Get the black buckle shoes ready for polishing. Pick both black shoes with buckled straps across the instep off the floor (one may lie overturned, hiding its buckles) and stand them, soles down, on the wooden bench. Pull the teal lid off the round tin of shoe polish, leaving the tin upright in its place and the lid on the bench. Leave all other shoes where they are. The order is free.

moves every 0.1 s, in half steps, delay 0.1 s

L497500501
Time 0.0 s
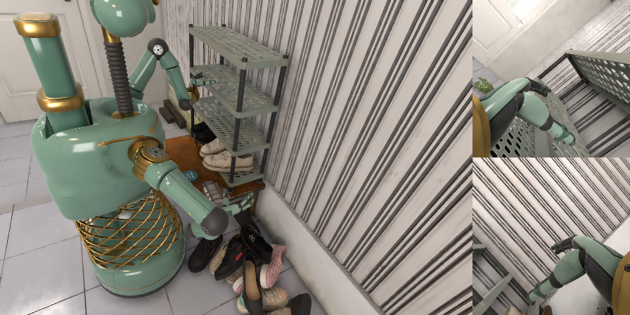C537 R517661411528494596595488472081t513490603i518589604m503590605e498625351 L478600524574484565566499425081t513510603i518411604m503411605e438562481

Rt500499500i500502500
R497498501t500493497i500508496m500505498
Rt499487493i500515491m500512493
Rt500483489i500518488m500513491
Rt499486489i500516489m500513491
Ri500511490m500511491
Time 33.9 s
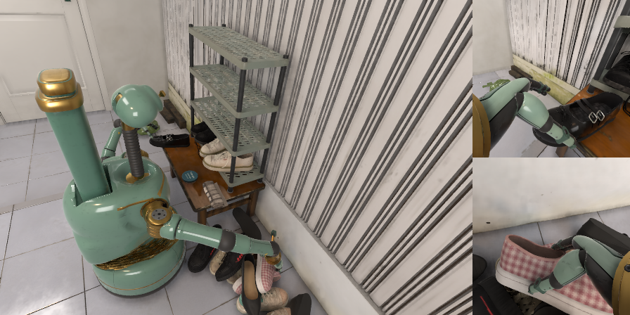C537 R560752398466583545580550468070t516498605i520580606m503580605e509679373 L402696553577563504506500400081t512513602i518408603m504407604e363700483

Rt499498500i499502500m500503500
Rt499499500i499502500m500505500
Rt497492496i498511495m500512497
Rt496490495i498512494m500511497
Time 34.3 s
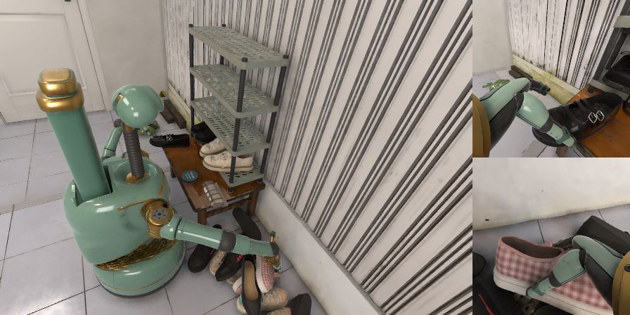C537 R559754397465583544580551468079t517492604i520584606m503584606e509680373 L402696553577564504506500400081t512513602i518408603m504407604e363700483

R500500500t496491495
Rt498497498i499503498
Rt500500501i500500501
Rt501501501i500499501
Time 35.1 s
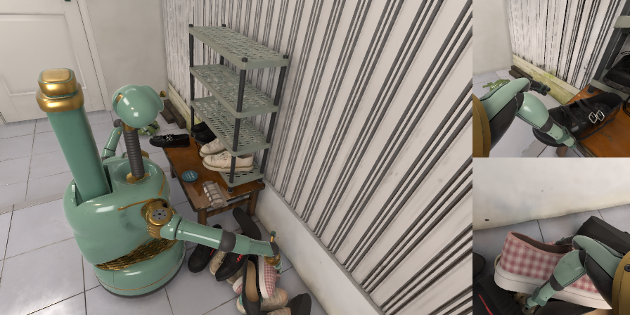C537 R559754397465583544580551468081t513485601i518594601m503594603e509680373 L402696553577563504506500400081t512513602i518408603m504407604e363700483

R509478491 L515484481498504504500t500505497i500495497
R514468484 L532470464496508505500
R517460481t500496498i500504498m500504498 L548458447493514506500
R516454483 L559450437491516509500
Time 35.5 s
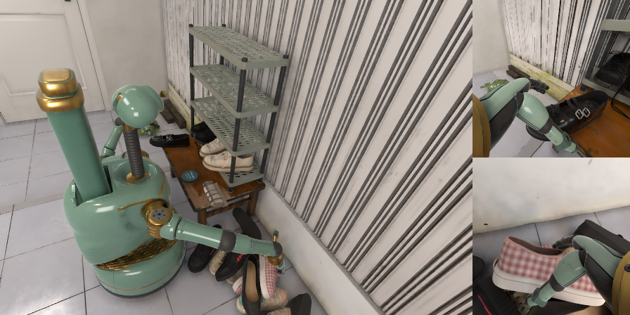C537 R562748395465583544580551468081t513485601i518594601m503595602e509678372 L407692547575566499501497400081t513518599i518403600m504402601e362699483

R512448488501498498500t500496498m500503498 L566448431491516509500
R503444503502494495500 L568448427490518508500
R492442523504490491500 L567450425490518508500
R485460544505482485500e493460473 L569452426490518508500
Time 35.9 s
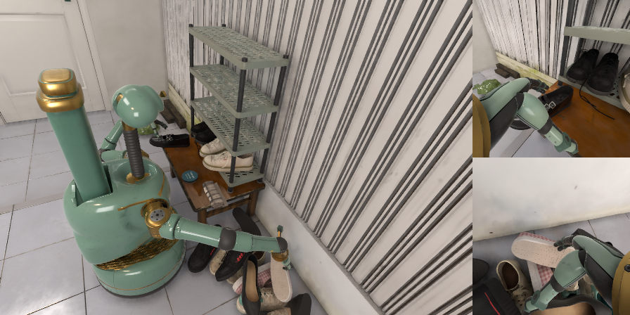C537 R564737394466583544582549471081t513481599i518598599m503598600e509672370 L421681532569571486490490401081t513518599i518403600m504402601e361691489

R481482557506474481500 L569454424490518508500
R478492564507472479500 L570458422490516507500
R476494564508474477500 L572460423491516505500
R474498563510472478500 L573464421489518504500
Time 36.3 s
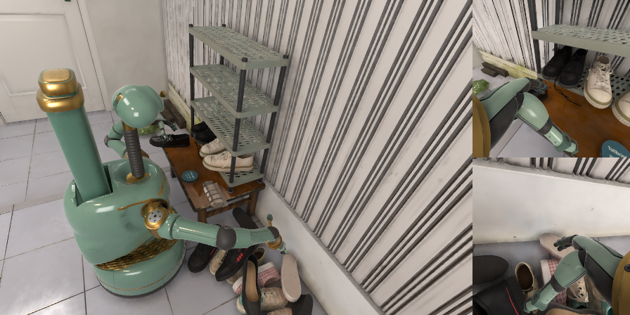C537 R560733407471586542592537488081t513480598i518598599m503598600e507664365 L436671515562574474480483404081t513518599i518403600m504402601e366680502

R473502565510472478500 L572468418489516504500
R473506565508474477500 L573472416492516503500
R472508562507474479500 L573478416492516503500
R471514559506474481500 L567486418493514501500e586438519
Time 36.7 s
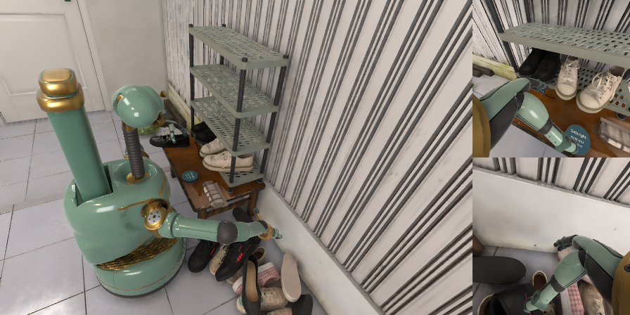C537 R554734421477588541597520510081t513480598i518598599m503598600e507661368 L452665497555575463470476408081t513518599i518403600m504402601e384666515

R469520559506476481500 L561492422494512499500e572442506
R467522558506476481500 L561498422495510498500e575448499
R469522559505474478500 L566506418493510497500e585454492
R468532560505474474500 L568516412494512495500e590462486
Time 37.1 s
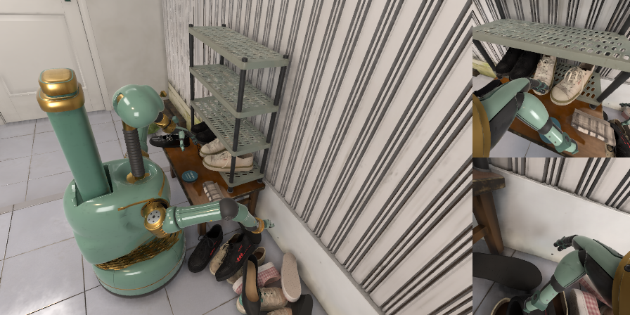C537 R548738434482589541596505529081t513480598i518598599m503598600e507655387 L466664480551573456463472411081t513518599i518403600m504402601e403653518

R468540562505476474500 L568524412494512495500e593470478
R467548560504478476500 L569530415492510494500
R468552556503478475500 L567538418492510494500
R475544546503482479500 L563542423494510493500
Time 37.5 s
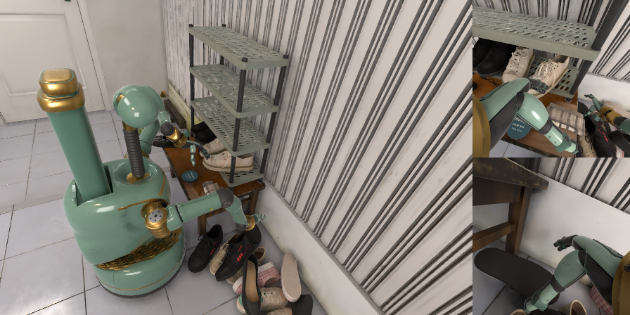C537 R542748447492591541588487546081t513480598i518598599m503598600e504662405 L481670461550570448456469416081t513518599i518403600m504402601e423645512

R482530529502488486500 L557542431494508493500
R489516515501494492500 L543534447494506493500
L529524465495504496500
L515512481
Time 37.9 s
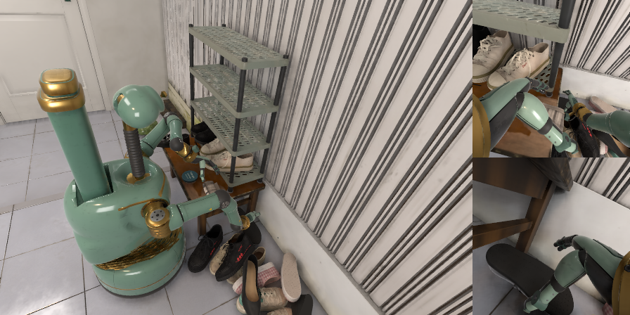C537 R539754453498591542582478552081t513480598i518598599m503598600e502671411 L491678448549566443450468420081t513518599i518403600m504402601e438645505

hold
L501500498501502498500
hold
hold
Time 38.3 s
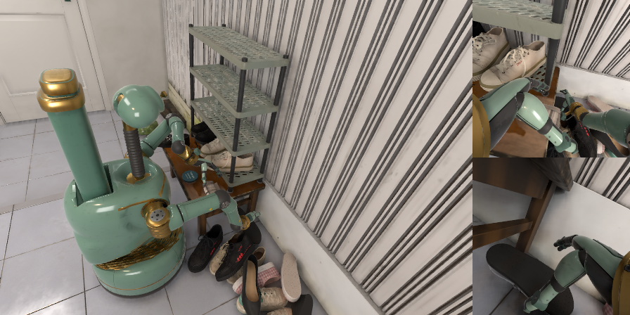C537 R539753453498591542582478552081t513480598i518598599m503598600e502671411 L493679446549566442449468420081t513518599i518403600m504402601e441645503

R499504502
R499514506
R497526512
R495536515
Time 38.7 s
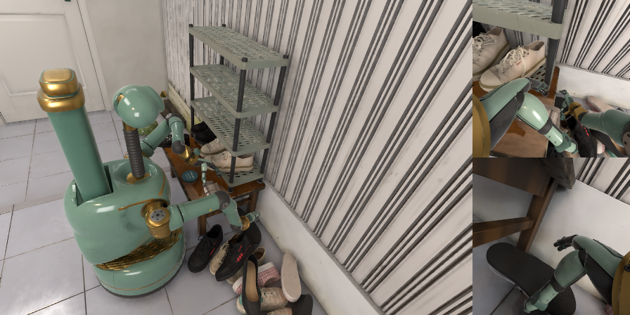C537 R539756454498591542583478552081t513480598i518598599m503598600e502672411 L493679446549566442449468420081t513518599i518403600m504402601e441645503

R496542518
R497544521
R495544520
R496544518
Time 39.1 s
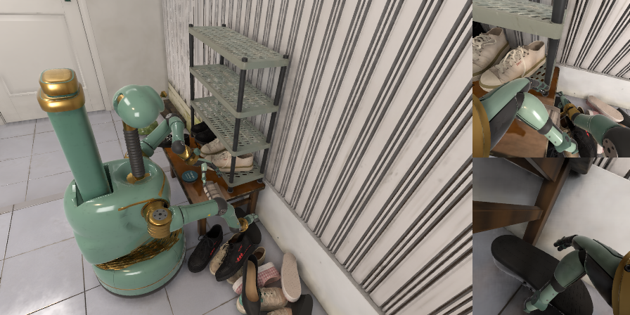C537 R538765458497591542582478552081t513480598i518598599m503598600e500683412 L493679446549566442449468420081t513518599i518403600m504402601e441645503

R497536516
R497526512
R498514505
R499506502
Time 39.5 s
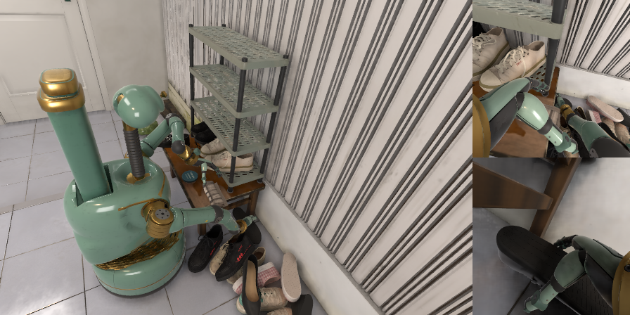C537 R538772461497591542582478552081t513480598i518598599m503598600e496694411 L493679446549566442449468420081t513518599i518403600m504402601e441645503

hold
Rt500501500i500498500
Rt500506503i500493504m500495503
Ri500495503
Rt500504502i500495503m500495503
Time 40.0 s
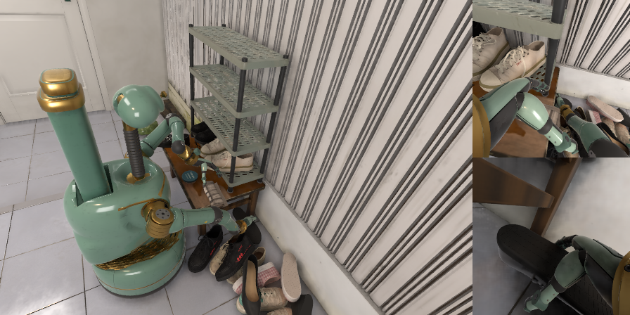C537 R538773461498591542582478552081t513482599i518596600m503597601e496695411 L493679446549566442449468420081t513518599i518403600m504402601e441645503

R498498499t500502501m500495503
Ri500499500m500495502
Rt500502501m500495501
Rt500504502m500495500
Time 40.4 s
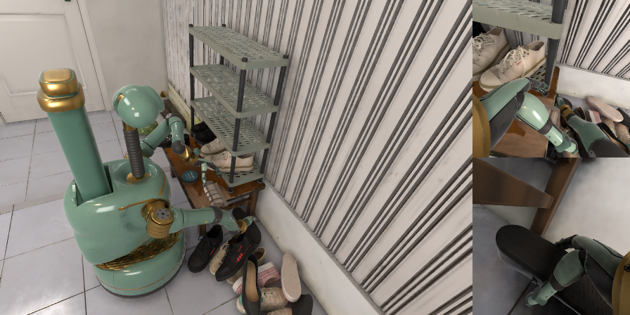C537 R538773461498591542582478552081t513486601i518592603m503591605e496695411 L493679446549566442449468420081t513518599i518403600m504402601e441645503

Ri500501500m500494500
Rt500504502i500501500m500494501
Rt500504501m500499500
hold
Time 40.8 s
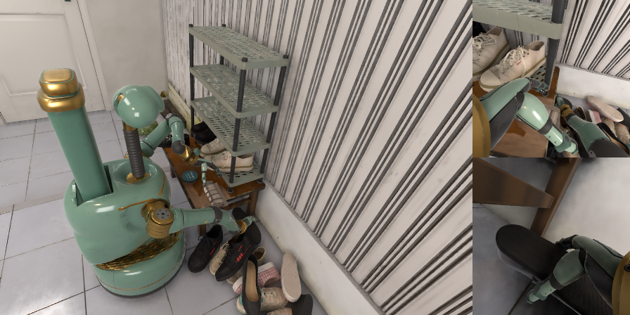C537 R538773461498591542582478552081t513490603i518593602m504585605e496695411 L493679446549566442449468420081t513518599i518403600m504402601e441645503

Rt500504501
Rt500518504i499488504m500492501
Rt501535503i499476505m500485501
Rt502547498i499468504m500480499
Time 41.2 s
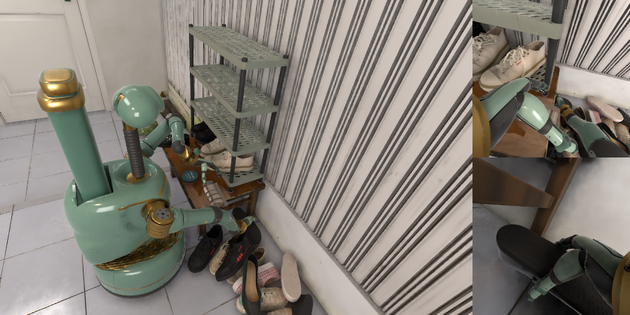C537 R538773461498591542582478552081t513494604i518592603m503585605e496695411 L493679446549566442449468420081t513518599i518403600m504402601e441645503

Rt501544497
Rm501479498
Rt500538496i499472502
hold
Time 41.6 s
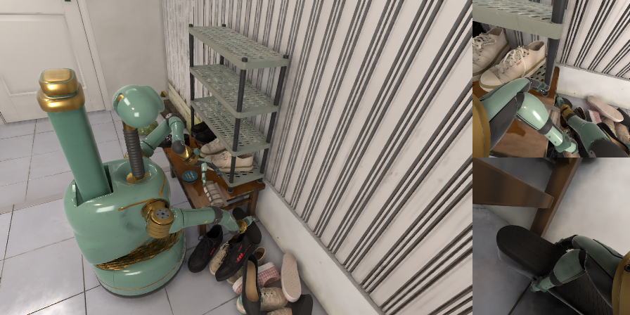C537 R538773462498591542582478552070t514503606i518587604m503584605e496695411 L493679446549566442449468420081t513518599i518403600m504402601e441645503

hold
R498498499
R497488501505500504500
R497474501506500505500
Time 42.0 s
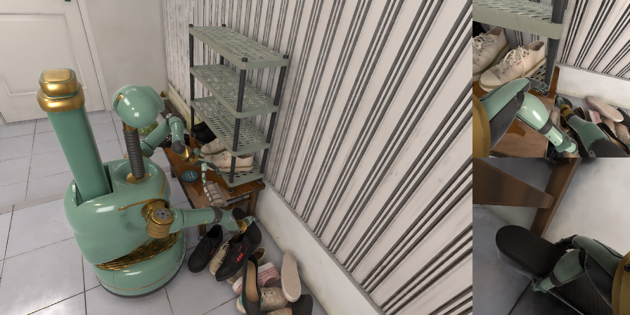C537 R538773461498591542583478552068t513504606i519585604m504584605e496695411 L493679446549566442449468420081t513518599i518403600m504402601e441646503

R506462492500500500500
R514454478492500494500
R522454466483500488500
R527456464478500486500
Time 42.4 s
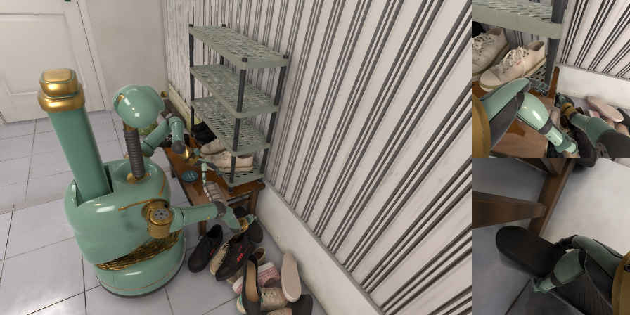C537 R539766459497591541583479552068t512504606i519585604m504584605e499686412 L493679446549566442449468420081t513518599i518403600m504402601e441645503

R527458464476500485500
R528458462476498485500t503537496m500478498
R524454462480498487500
R519446463483500488500
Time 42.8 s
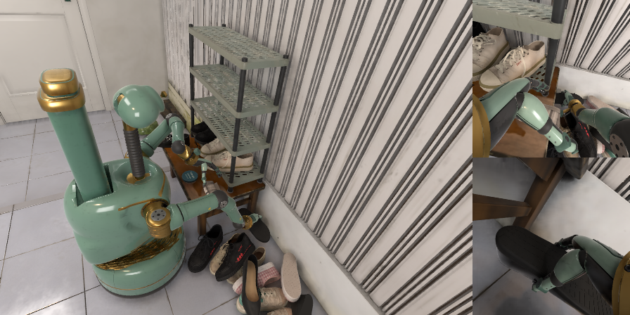C537 R545757451508596526580479556068t512503606i519585604m504583606e500673414 L493679446549566442449468420081t513518599i518403600m504402601e441645503

R513434462487500490500
R508424462490500493500e490432498
R506420463494500495500
R502426466495500498500
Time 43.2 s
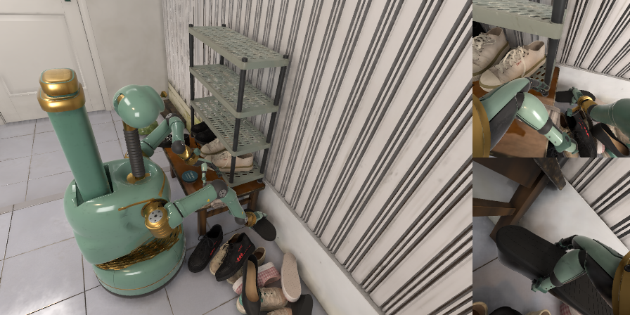C537 R549743442515598516579479558068t513503606i518585604m504583606e498659415 L493679446549566442449468420081t513518599i518403600m504402601e441645503

R501444474495500498500
R501464483
R501482492
hold
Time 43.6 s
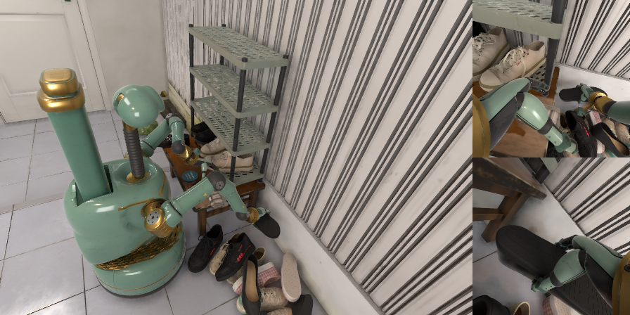C537 R549731436517598512578479559068t513503606i518585604m504583606e496648411 L493679446549566442449468420081t513518599i518403600m504402601e441645503

hold
hold
R498494499 L498498499
R498486499e499492502 L498488499e504498502
R500474500e501480503 L498476499e505484502
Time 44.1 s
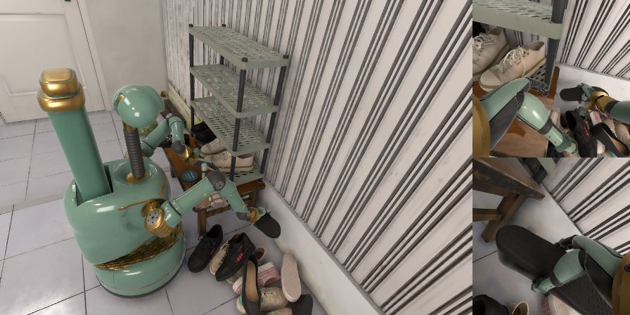C537 R550730436517598513578479559068t513503606i518585604m504583606e496647411 L493679446549566442449468420081t513518599i518403600m504402601e441645503

R500464500e501468503 L500464500e504468502
R498454499e500458500 L500456500e499460502
R498448499e499454497 L498450499e497458501
R498450499e500456496 L498450499e497460501
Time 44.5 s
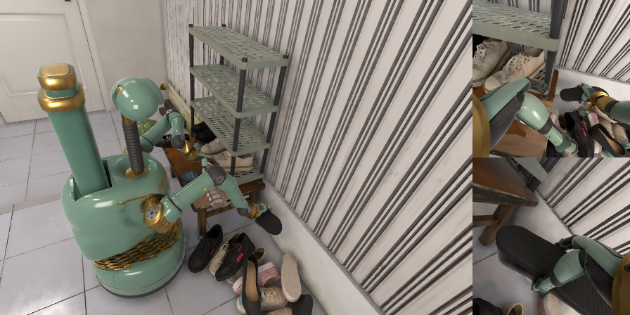C537 R550722436517598513578479559068t513503606i518585604m504583606e495640411 L493672446549566442449468420081t513518599i518403600m504402601e441639503

R500458500e501462498 L500458500e499464502
R500464500e502466501 L500466500e501466503
R498462499e502464501 L498464499e501464503
R497458501e503462499 L498460499e501462503
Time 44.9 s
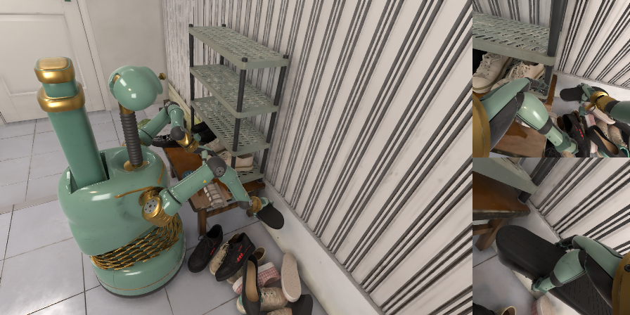C537 R550713436516598512578479559068t513503606i518585604m504583606e495631411 L493662446549566442449468420081t513518599i518403600m504402601e441630503

R497456501e503460499 L498458499e501462503
R500458500e502462501 L498460499e501462503
R500456500e502462501 L498458499e499462502
R498458499t501536496i498475502e503462499 L498458499e499464502
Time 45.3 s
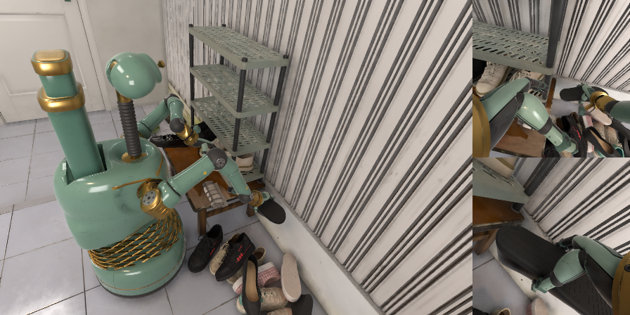C537 R550704436517598513578479559068t513503606i518585604m504583606e495622411 L493653446549566442449468420081t513518599i518403600m504402601e441621503

R498460499e503464499 L497460501e501464503
R498460499e502464501 L500462500e501462503
R498458499e502462501 L500460500e502462501
R498462499e504466502 L498464499e503464503
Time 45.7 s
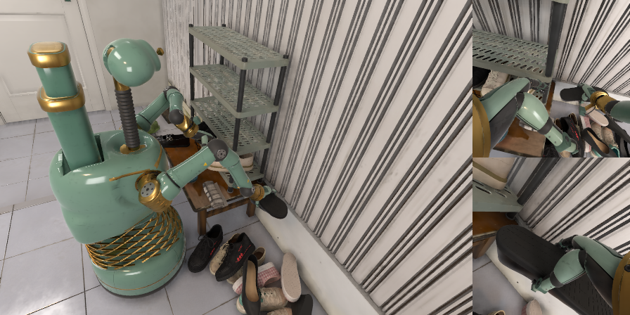C537 R550695436517598513578479559068t513503606i518584604m503582606e495613411 L493644446549566442449468420081t513518599i518403600m504402601e441612503

R498472499e505476502 L498476499e503472503
Re504490502 L498488499e503486503
hold
hold
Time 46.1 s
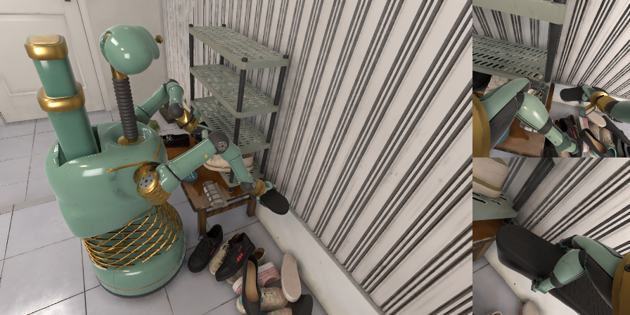C537 R550690436516598513578479559068t513503606i517584604m503582606e496607411 L493639446549566442449468420081t513518599i518403600m504402601e441605503

hold
hold
R498492499503502503500 L500504500496498500500
R496490498507506510500 L503512499491496500500
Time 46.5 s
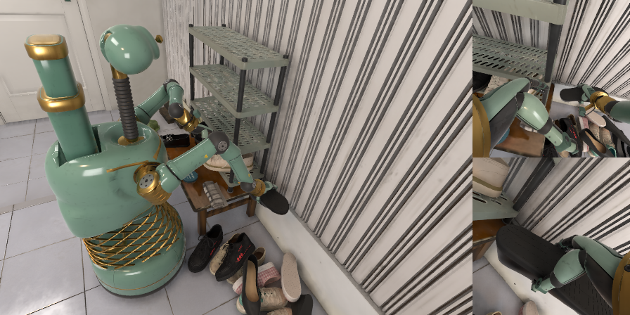C537 R550690436516598513578479559068t513503606i517584604m503582606e496607411 L493639446549565442449468420081t513518599i518403600m504402601e441605503

R493486497512510517500 L506522496487492499500
R491482496516514523500 L509530495481488498500
R491478496519516526500t500537497i500476503m501479499 L511536494476486500500
R491478496519516526500 L511538494474486499500
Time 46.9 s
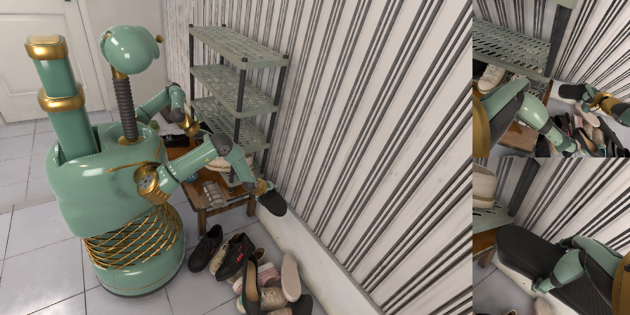C537 R548687435504598522585486550068t513503606i517584604m503582606e498604404 L495644445554558438454459421081t513518599i518403600m504402601e443609504

R489480495519514526500 L511538494475486497500
R488482497520514529500 L511538496475484497500
R488480497520516529500 L511536496475484497500
R489480495519516526500 L511536496475486497500
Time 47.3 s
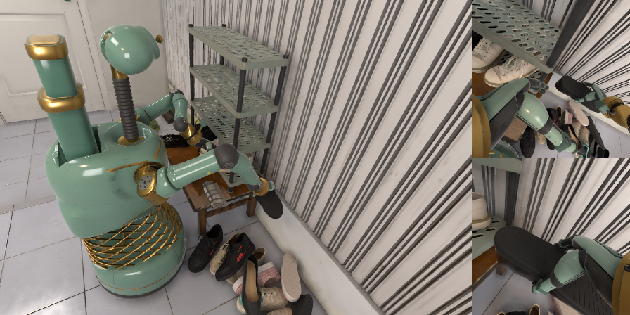C537 R546682435487592537592498538069t511501606i519585605m504582606e502602388 L498652444561545435462444426081t513518599i518403600m504402601e446617505

R486480496519516526500 L510536498476486496500
R486480498519516526500 L507534499476486494500
R486482498519514526500t503538497i498477502m500480498 L507532499475486493500
R486482498521514527500 L507530499473488492500
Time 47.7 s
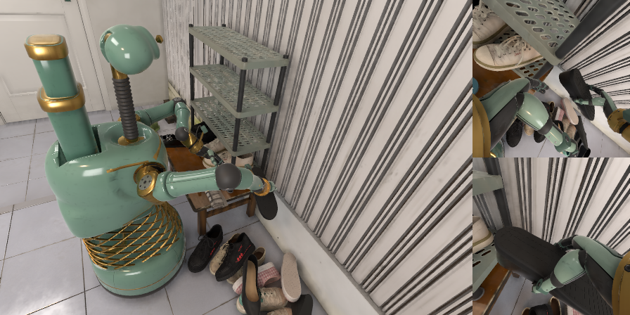C537 R543678435475582552596512527069t511501606i519585605m504582606e504606373 L501659443569530434467432434081t513518599i518403600m504402601e447627506

R485482500520514529500 L504528500475488491500
R484482502518516528500 L504524502476486489500
R484482502519516526500t504538497m500480498 L504522502476488489500e487556501
R483482503521514527500 L502520501475488487500
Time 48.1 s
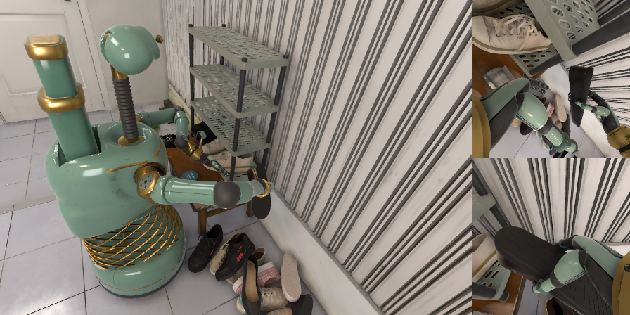C537 R540674435466567566594529519069t511502606i518584605m503582606e504612363 L503665443577512437468422445081t513518599i518403600m504402601e445638507

R483484503518514528500 L502518501475488487500
R483484503518516528500 L502516501478488486500
R480482504519516526500 L501514503478488486500
R480482506519514526500 L501514503476490485500
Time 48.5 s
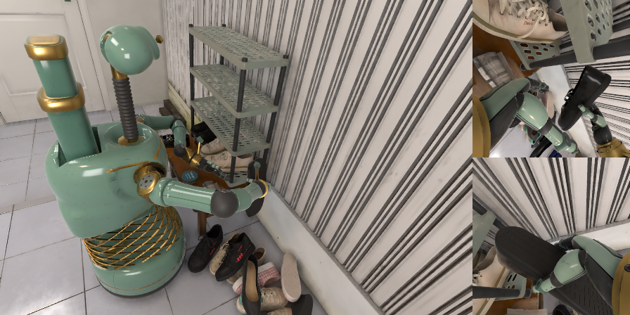C537 R536670436463548579588545514069t512501606i518584605m503582606e503616358 L504668444583494444464417457081t513518599i518403600m504402601e442649506

R480482506518514528500 L499514502477490483500
R480482506518516528500 L499512502479488484500
R478482510519516526500 L500510500479488484500
R478482510521514527500 L502510501479490484500
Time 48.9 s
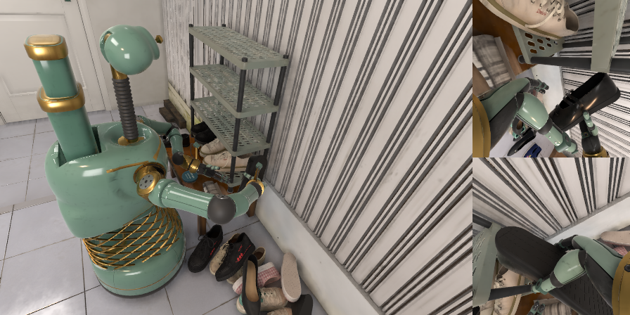C537 R533666438465529589579561512069t512502606i518584605m503582606e501617354 L504670444585475454457415468081t513518599i518403600m504402601e437659505

R477482512520514529500 L501510503477490483500
R476484513518514528500 L499510502479490484500
R474484515519514526500 L499508502481490485500
R476484513517514525500 L499506502481490485500
